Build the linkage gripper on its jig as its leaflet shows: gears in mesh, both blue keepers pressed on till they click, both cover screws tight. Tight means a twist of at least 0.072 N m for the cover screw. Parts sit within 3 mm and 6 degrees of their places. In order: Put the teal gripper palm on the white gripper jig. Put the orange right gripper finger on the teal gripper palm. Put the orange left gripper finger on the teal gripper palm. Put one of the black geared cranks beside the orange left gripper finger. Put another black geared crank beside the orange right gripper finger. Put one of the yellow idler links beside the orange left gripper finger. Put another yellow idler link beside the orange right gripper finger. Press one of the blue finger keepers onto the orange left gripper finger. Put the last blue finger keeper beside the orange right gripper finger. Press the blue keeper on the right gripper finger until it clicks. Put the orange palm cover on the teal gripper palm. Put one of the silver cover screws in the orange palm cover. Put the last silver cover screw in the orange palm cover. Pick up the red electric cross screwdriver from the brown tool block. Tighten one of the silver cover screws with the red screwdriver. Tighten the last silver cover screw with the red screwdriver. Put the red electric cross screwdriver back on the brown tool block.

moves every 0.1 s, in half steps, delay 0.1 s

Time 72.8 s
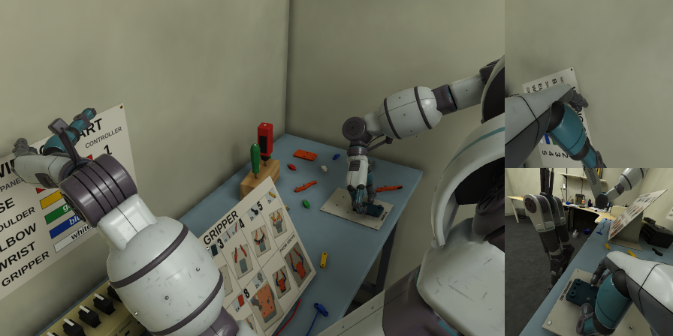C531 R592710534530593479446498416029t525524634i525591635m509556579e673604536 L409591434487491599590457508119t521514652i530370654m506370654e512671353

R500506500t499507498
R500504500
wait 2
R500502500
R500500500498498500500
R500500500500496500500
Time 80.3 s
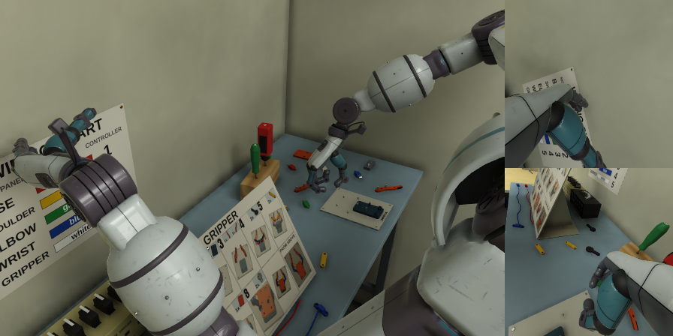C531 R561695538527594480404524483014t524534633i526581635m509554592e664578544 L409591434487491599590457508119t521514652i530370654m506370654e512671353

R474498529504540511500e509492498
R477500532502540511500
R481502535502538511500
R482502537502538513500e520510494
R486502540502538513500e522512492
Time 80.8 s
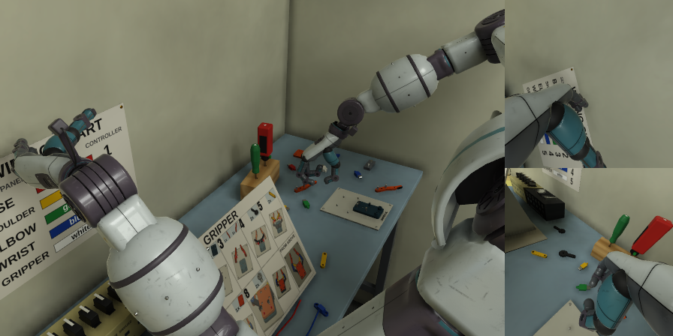C531 R554695546512596474403516517015t524534633i526583635m509554593e666577543 L409591434487491599590457508119t521514652i530370654m506370654e512671352

R492504541500540512500
R495504546502540513500
R499508547501538515500
R500510549501538515500
R506512552501538515500
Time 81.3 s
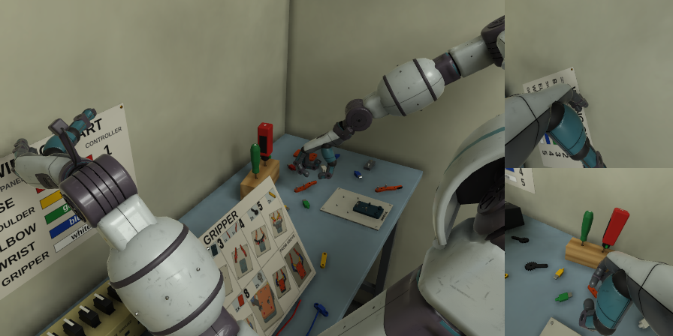C531 R551696557492596473413506549015t524534633i526583635m509554593e670579542 L409591434487491599590457508119t521514652i530370654m506370654e512671352

R510518553501536515500
R513528548502532513500
R512534539500528510500
R511534527500518508500
R507528516501510504500
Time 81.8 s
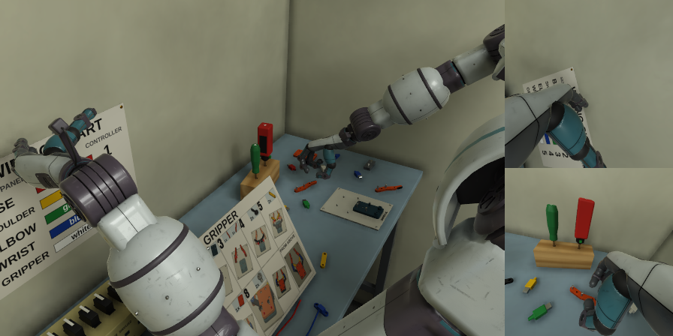C531 R552702569475594477430499571015t524534633i526583635m509554593e673583540 L409591434487491599590457508119t521514652i530370654m506370654e512671352

R503518507
hold
hold
hold
R494508501
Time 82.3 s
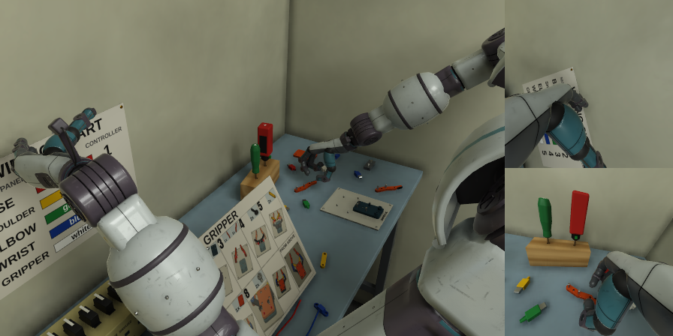C531 R553705570473594479432497573015t524534633i526583635m509554593e672586540 L409591434487491599590458508119t521514652i530370654m506370654e512671352

R485516501500502500500
R479524502500504500500e476518505
R477526501502504500500e476520505
R480528498e479522504
R485528495e485522501
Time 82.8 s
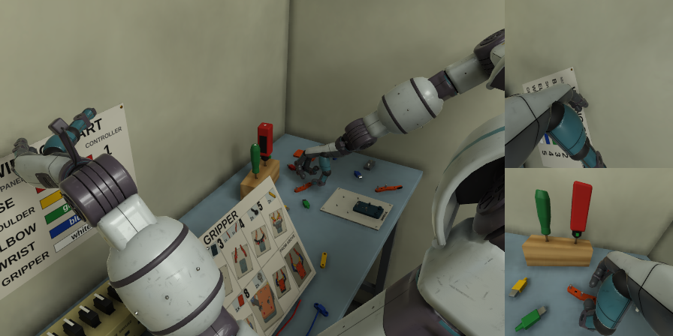C531 R548710570473594480433497575015t524534633i526583635m509554593e668589541 L409591434487491599590457508119t521514652i530370654m506370654e512671353

R491518496e490516500
R496516497e494512499
R498512500e496510499
R500512500e498508500
Re500504500
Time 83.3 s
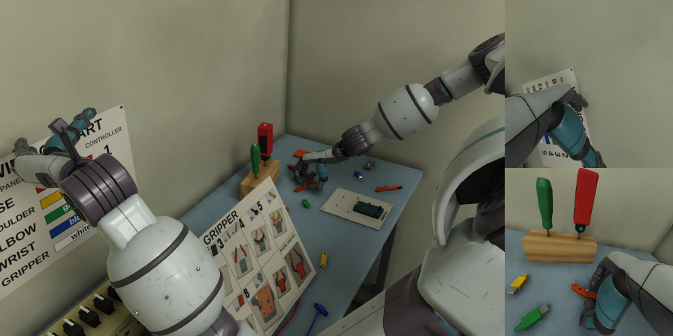C531 R547714570473594480433497575015t524534633i526583635m509554593e665593541 L409591434487491599590457508119t521514652i530370654m506370654e512671353

Rt500500501
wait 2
R500498500t500501501i500499500
R500494500t500504501i500495500
hold
Ri500495500
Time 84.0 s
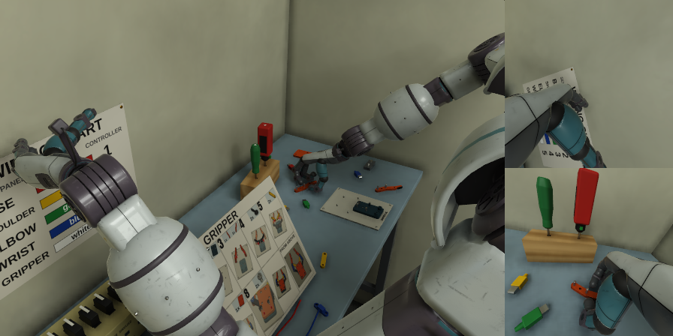C531 R547714570473594480434497575013t524535633i526582635m509554593e666593541 L409591434487491599590457508119t521514652i530370654m506370654e512671353

Rt500502500i501495500
hold
Rt500502500i501495501
Rt499503500i500496501
Ri500495500
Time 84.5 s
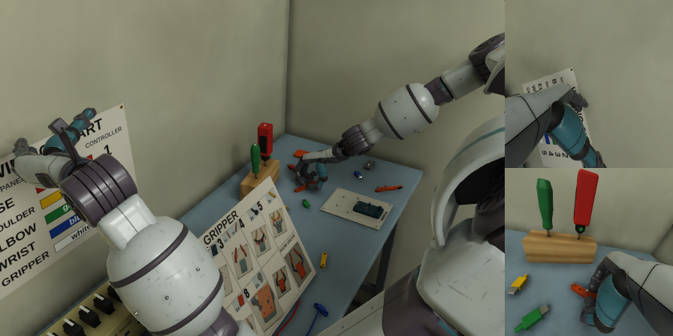C531 R547714570473594480434496575005t525539633i527574635m509554593e666593541 L409591434487491599590458508119t521514652i530370654m506370654e512671353

Rt500504500i501494500
Rt500504500i501494500
Rt500501499i500499499
Rt500503497i500498497m500500498
Rt501505497i501496496m500499496
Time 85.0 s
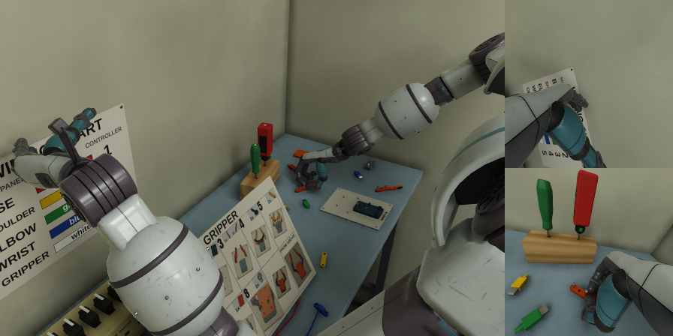C531 R547713570473594480434496575000t524541634i527569637m509554593e666593541 L409591434487491599590458508119t521514652i530370654m506370654e512671353

Ri501495497
Rt501506498i501494497m500500496
Rm500500496
R500496500m500500496
R500490500m500500496
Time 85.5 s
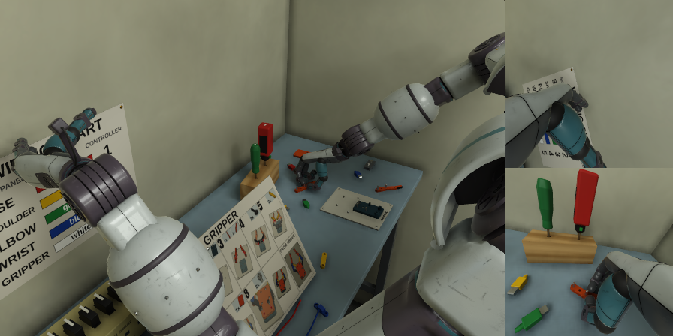C531 R547714570473594480434496575000t524541633i527570636m509554587e666593541 L409591434487491599590458508119t521514652i530370654m506370654e512671353

R502476502
R501464504502500498500m500500496
R502452513510496492500
R504448519518494483500m500500497
R507454524524490474500m500501498
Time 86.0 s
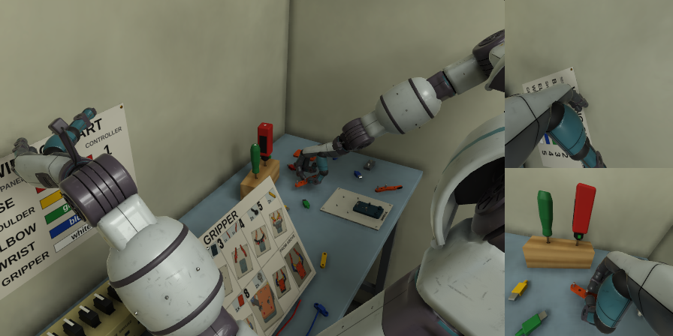C531 R547707571475595483433496574000t524541633i527570636m509554582e668589541 L409591434487491599590458508119t521514652i530370654m506370654e512671353

R511466527525488468500
R513478525524484464500m500502498
R516484522520482463500e478480508
R519490516516480462500e474480509
R522490515512480462500
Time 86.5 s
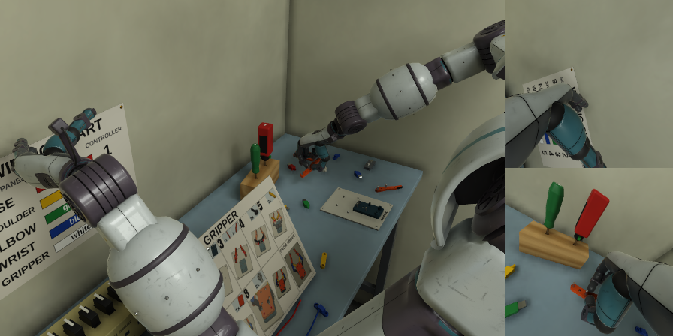C531 R552699578502600501424501565001t524541633i527570636m509556579e666583543 L409591434487491599590457508119t521514652i530370654m506370654e512671353

R525496507508478461500
R524494503504476462500
R523494499499474463500
R526496495495474462500
R526498491491472463500
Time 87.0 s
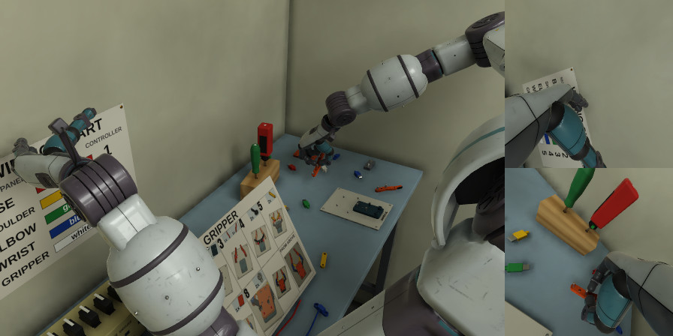C531 R559697580532594510416523549002t524541633i527570636m509556578e660580544 L409591434487491599590458508119t521514652i530370654m506370654e512671353

R523496488488472467500
R521496486486470471500
R524496484483468472500
R522498482481468476500
R520496480478468479500
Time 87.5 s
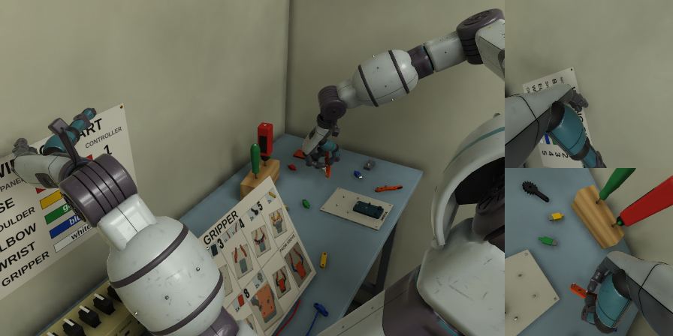C531 R566696576553584513416550523002t524541633i527570636m509556578e654578546 L409591434487491599590457508119t521514652i530370654m506370654e512671353

R521498478475468481500e479494504
R520496480475468483500
R517498479474466487500
R515498477471466490500
R517498477471466492500
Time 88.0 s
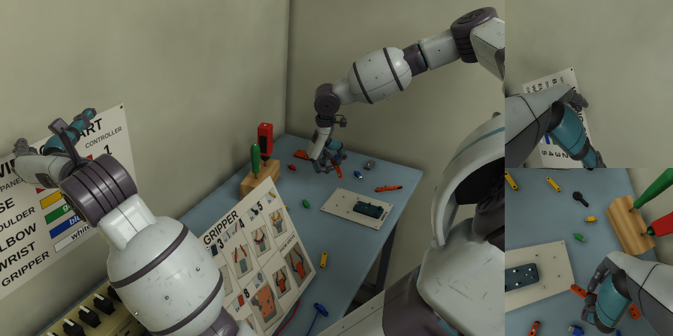C531 R572695571562577514424563487002t524541633i527570636m509556578e650577546 L409591434487491599590457508119t521514652i530370654m506370654e512671353

R517498477471468494500
R517500477472468496500
R515500477472468498500
R513502476471468500500
R513502478469468502500
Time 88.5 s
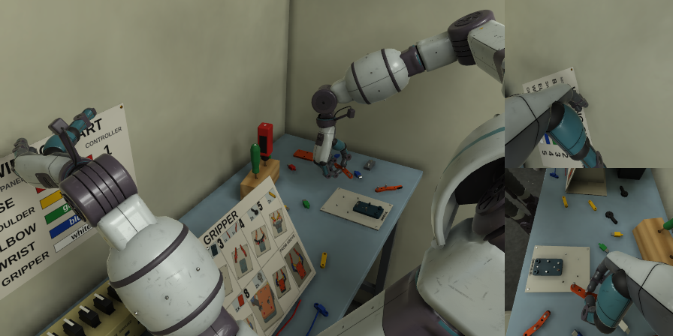C531 R576694565560578514436558450002t524541633i527570636m509556578e649579546 L409591434487491599590457508119t521514652i530370654m506370654e512671353

R513504478471468504500e490506500
R513504478470468508500e492506500
R513504478469470510500
R513508478469470510500
R510508480471470512500
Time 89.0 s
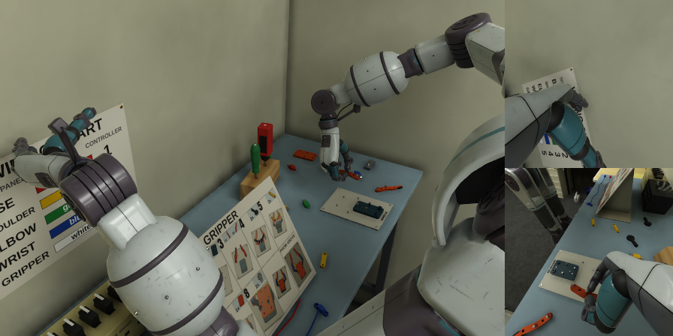C531 R579695559552585509452538421002t524541633i527570636m509556578e648581546 L409591434487491599590457508119t521514652i530370654m506370654e512671353

R510512480471470514500
R510518480470472516500
R510522480472474517500
R509528484474476517500
R509534486478480516500e484520499
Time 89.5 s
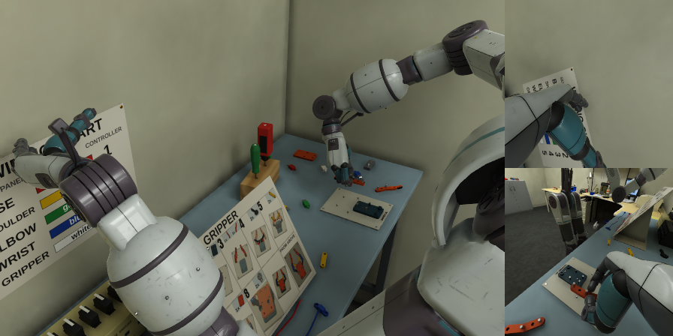C531 R581699553539592498472510405002t524541633i527570636m509556578e647586546 L409591434487491599590457508119t521514652i530370654m506370654e512671353

R506538491485486511500e480518500
R503534495493492505500
R501522496
R500506500500500500500
hold
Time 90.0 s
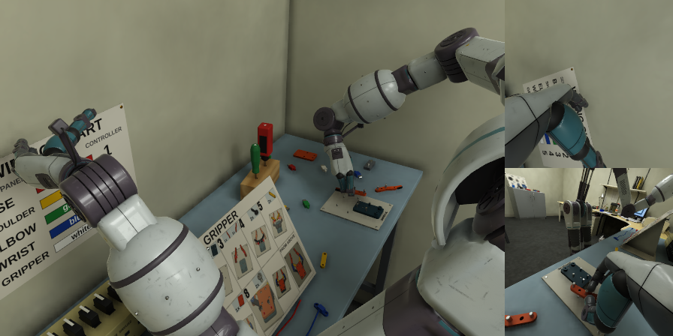C531 R582707550532594491482496402002t524541633i527570636m509556578e643591546 L409591434487491599590457508119t521514652i530370654m506370654e512671353

hold
hold
hold
hold
R500508500500500498500
R502516500503500496500
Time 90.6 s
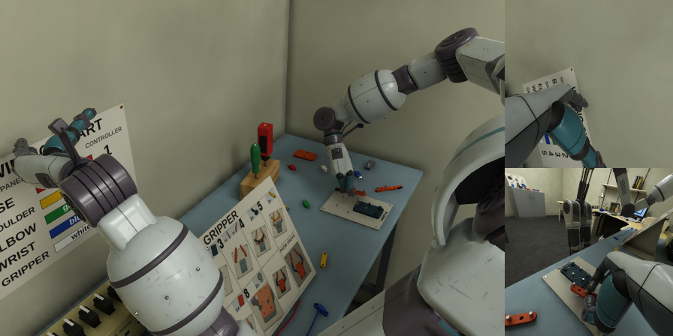C531 R582707551532594491482496402002t524541633i527570636m509556578e643591546 L409591434487491599590457508119t521514652i530370654m506370654e512671353

R502518500503500495500
R500512500503500496500
hold
hold
hold
hold
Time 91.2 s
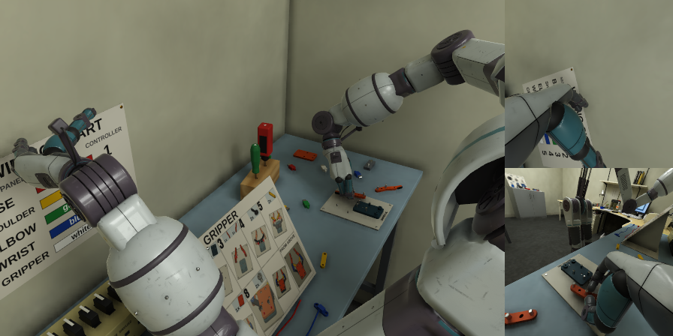C531 R582710551534594492482499402002t524541633i527570636m509556578e641592546 L409591434487491599590457508119t521514652i530370654m506370654e512671353

hold
R500502502493500503500
R500504502489500506500
R500506502491502504500
R500506500
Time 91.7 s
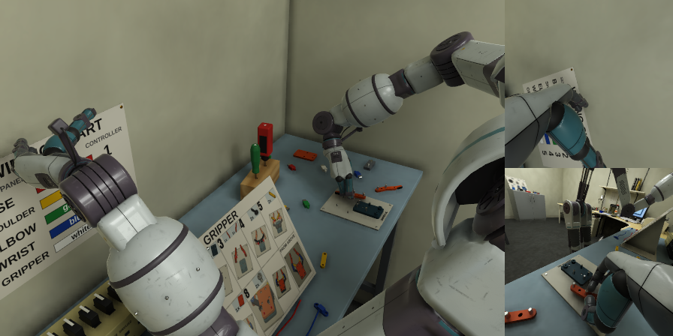C531 R582710551532594488482493402002t524541633i527570636m509556578e641593545 L409591434487491599590457508119t521514652i530370654m506370654e512671353

hold
R500504498
hold
R500502500
hold
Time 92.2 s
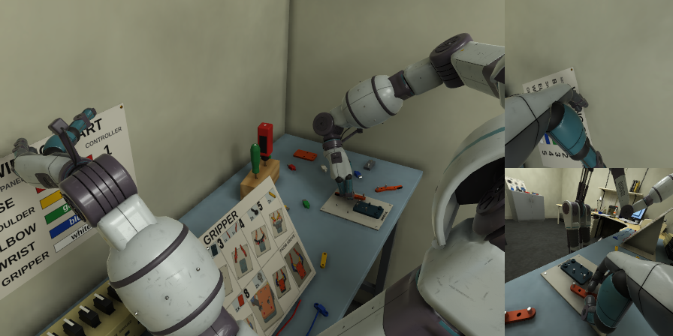C531 R582711551532594487481493402002t524541633i527570636m509556578e640594545 L409591434487491599590457508119t521514652i530370654m506370654e512671353

hold
R500502500
hold
R500502500
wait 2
Rt501503499i501497499
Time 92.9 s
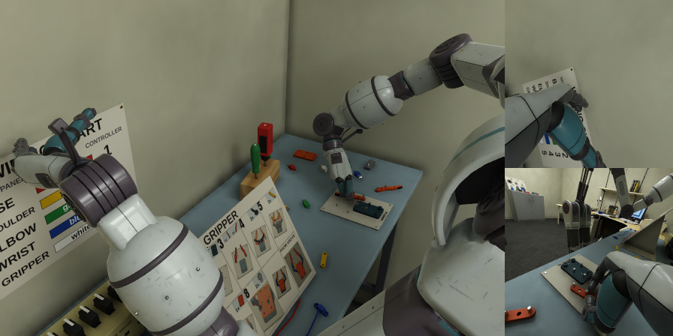C531 R582712551532594487481493402002t524541633i527570636m509556578e640595545 L409591434487491599590457508119t521514652i530370654m506370654e512671353

Rt501500500i500499500
Rt500499500i500501500
hold
Rt500498500i500502500
Rt500496500i499506500m500499505
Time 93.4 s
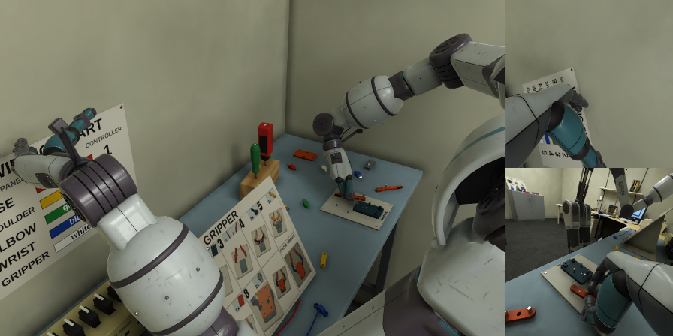C531 R582712551532594487481493402003t524541633i527571636m509556578e640595545 L409591434487491599590457508119t521514652i530370654m506370654e512671353

Rt500498500m500498509
Rt500499500m500499510
Rt500501500m500500508
Rm500500506
Rt500501500
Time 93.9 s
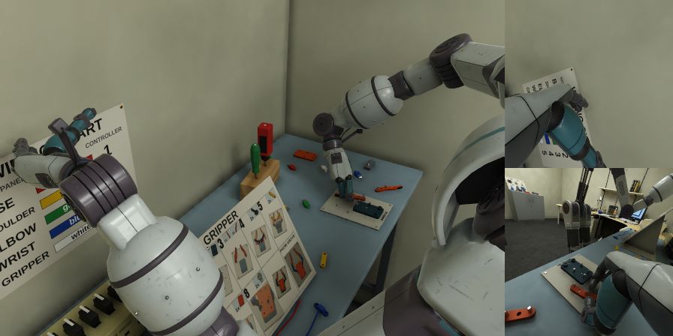C531 R582712551532594487481493402007t524539633i526577636m509554590e640595545 L409591434487491599590457508119t521514652i530370654m506370654e512671353

Rt500501500
R500498500
R500496500
R500490500
R500482500
R502474500
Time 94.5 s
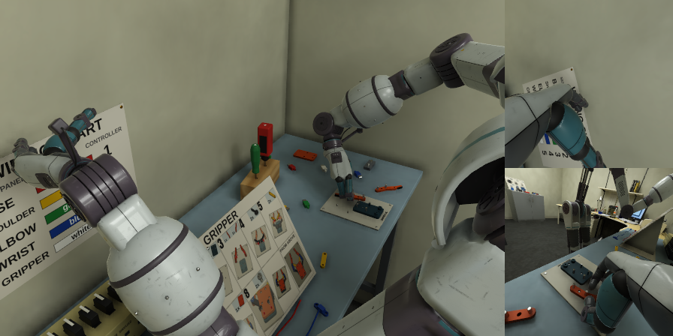C531 R582711551532594487481493402006t524540633i526577636m509554592e641594545 L409591434487491599590457508119t521514652i530370654m506370654e512671353

R502472500
R500478500
R498488500
hold
hold
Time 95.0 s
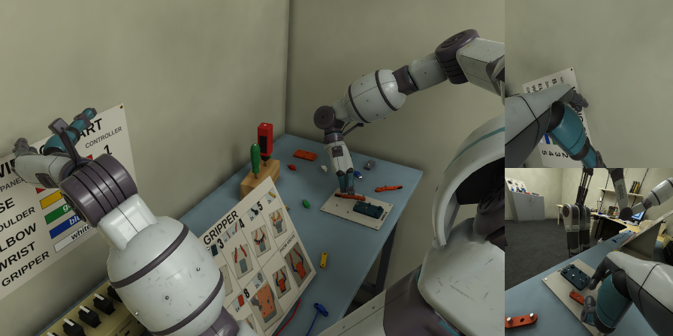C531 R582705551532594487481493402006t524540633i526577636m509554592e644592545 L409591434487491599590458508119t521514652i530370654m506370654e512671353

hold
R504486503t500497500i500503499e504486503
R511472506502498500500t500494500i499506499
R529464518502494498500
R551468529502492498500
